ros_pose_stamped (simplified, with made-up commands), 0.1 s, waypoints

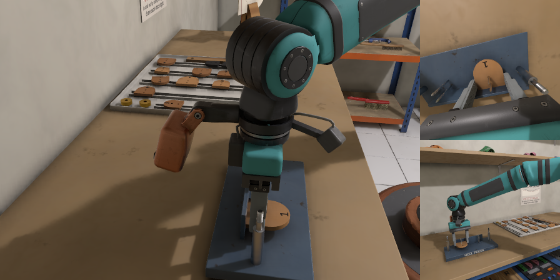R 600 506 853, 0 0 -100, -3 100 0, 59. Camera 589 957 1213, 16 -86 -48, -98 -18 1
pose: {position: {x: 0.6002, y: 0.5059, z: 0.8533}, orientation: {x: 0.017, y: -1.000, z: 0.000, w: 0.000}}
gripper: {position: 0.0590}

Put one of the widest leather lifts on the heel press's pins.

pose: {position: {x: 0.5998, y: 0.5060, z: 0.8405}, orientation: {x: 0.009, y: -1.000, z: -0.001, w: -0.001}}
gripper: {position: 0.0512}
